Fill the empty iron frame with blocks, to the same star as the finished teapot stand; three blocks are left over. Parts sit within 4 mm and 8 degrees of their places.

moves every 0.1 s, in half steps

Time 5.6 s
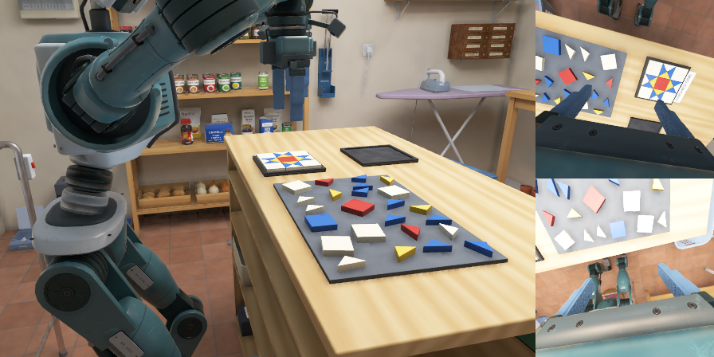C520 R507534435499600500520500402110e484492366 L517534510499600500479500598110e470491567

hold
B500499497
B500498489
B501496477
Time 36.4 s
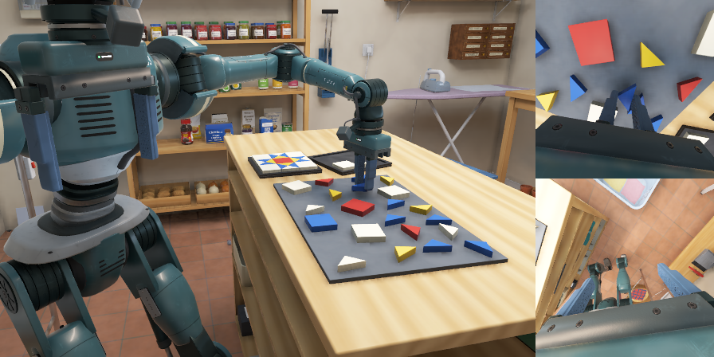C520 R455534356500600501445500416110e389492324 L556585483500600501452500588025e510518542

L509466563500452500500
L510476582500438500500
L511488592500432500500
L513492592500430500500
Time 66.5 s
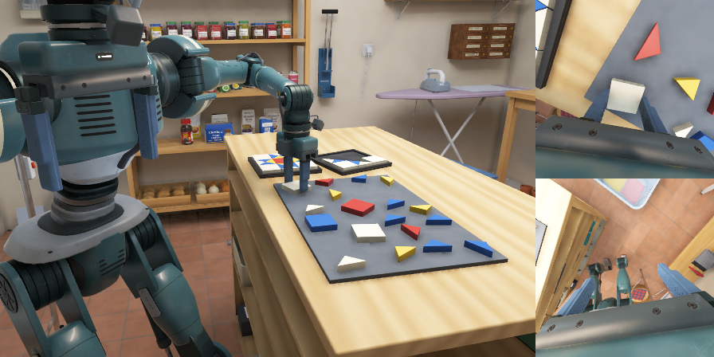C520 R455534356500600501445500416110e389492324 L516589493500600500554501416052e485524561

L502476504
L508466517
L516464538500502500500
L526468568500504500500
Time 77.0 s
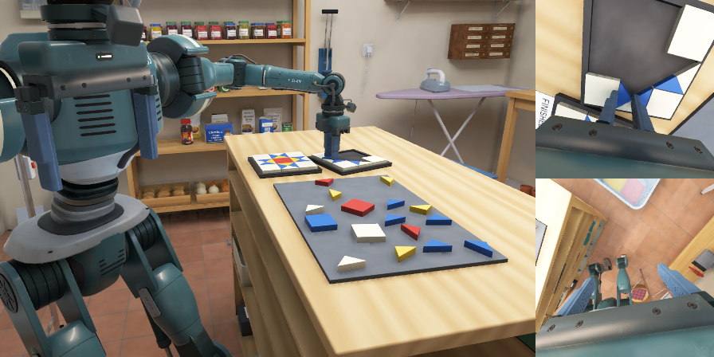C520 R455534356500600501445500416110e389491324 L547588551500600499545500411025e473526566

hold
hold
L500500500500500500510
L500500500500500500506
hold
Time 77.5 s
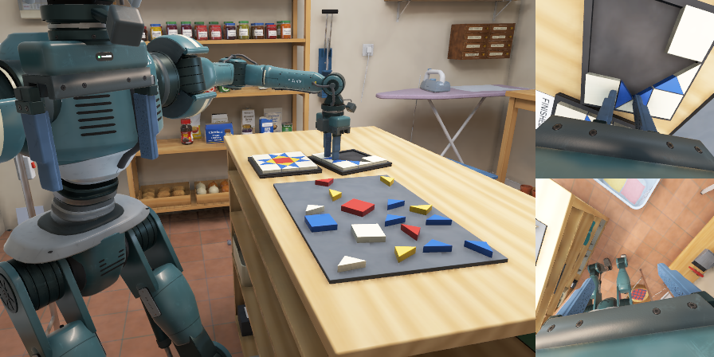C520 R455534356500600501445500416110e389491324 L547588551500600500545500411031e473526566

hold
L500498500
L500490500
L500478498500500500503e500504500
L504468484e504506498
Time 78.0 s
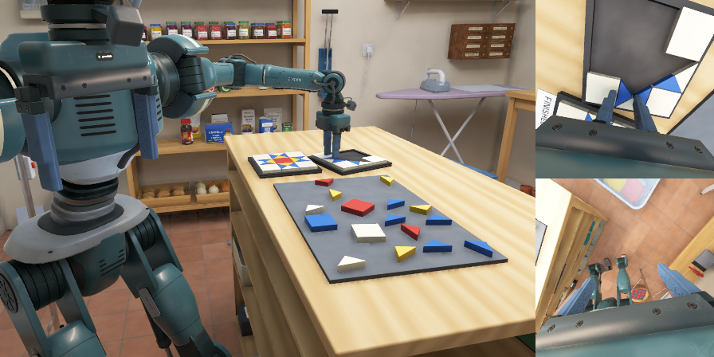C520 R455534356500600501445500416110e389492324 L547586551500600500545500411031e473526566

L508464465
L518466432
L525472404
L527480388500498500500
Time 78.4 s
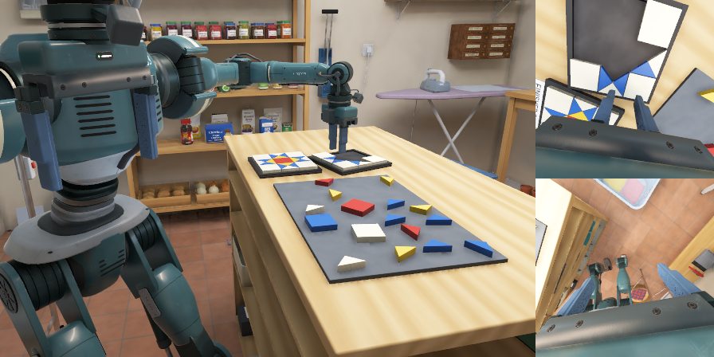C520 R455534356500600501445500416110e389492324 L550579538500600500545500411034e479525564

L528486384
L528490382
L528494382
L528496382
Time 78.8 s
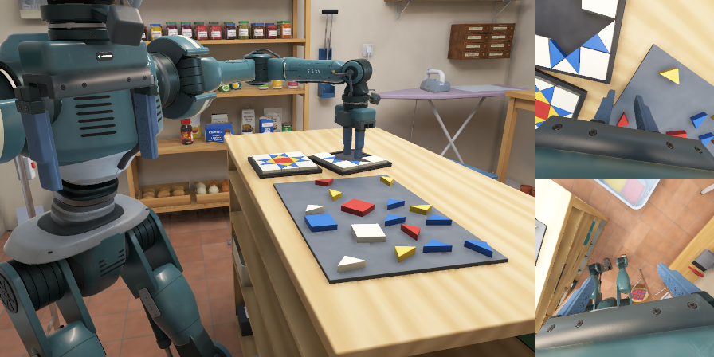C520 R455534356500600500445500416110e389492324 L556577513500600500546500411034e494522557

L530498385
L530502383500498500500e572482434
L528504382e569482428
L528508382e566484421
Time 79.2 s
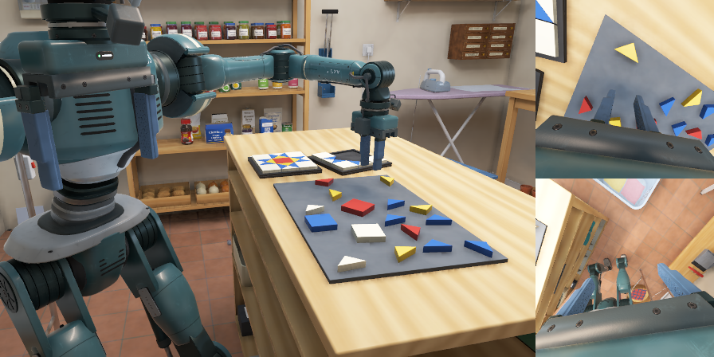C520 R455534356500600500445500416110e389491324 L562577489500600500547501412034e510519543

L528512386e560490416
L526514400
L519520422
L512518453
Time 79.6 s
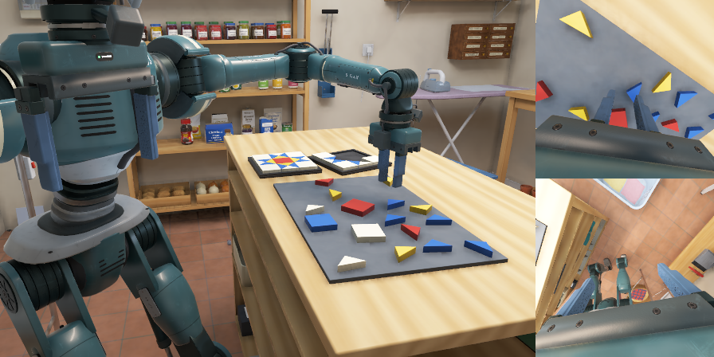C520 R455534356500600501445500416110e389492324 L567580468499600501547501412034e521518526

L505514478
hold
hold
hold
